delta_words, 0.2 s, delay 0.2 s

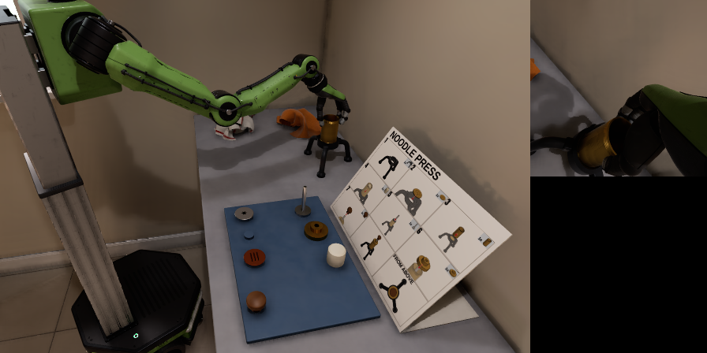R 225 532 1076, 6 99 -16, 92 0 40, 50, tips 15 15 124, 21 80 125, 4 79 125, -12 75 122. Base. Camera 701, 0 58 81, 100 0 0

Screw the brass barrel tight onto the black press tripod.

R right 1 up 1 near 1 tipaway 8 cw 12 tipleft 2 close 15t501523495i499485498m501491498r500498500 B500500500
